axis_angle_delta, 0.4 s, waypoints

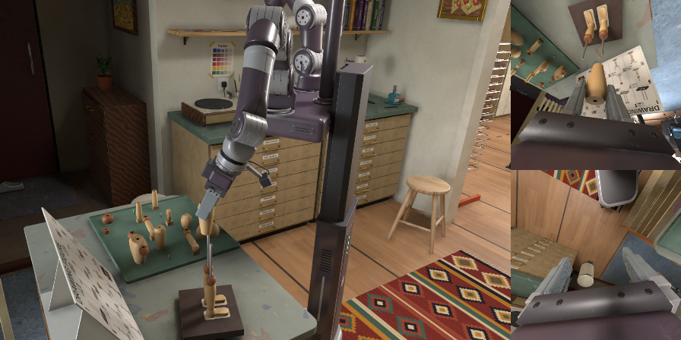R 304 -276 359, 0 0 -100, 0 100 0, 94. L 48 656 330, 41 8 -91, -20 98 0, 38. Base. Camera -376 1427 799, 34 -86 -39, -92 -38 4

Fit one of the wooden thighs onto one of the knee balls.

right position: 0.0 0.0 0.0
left position: -1.3 0.4 -0.9; rotation: 0.24 0.96 0.15 0.3; gripper: 3.3
base: 0.0 0.0 0.0
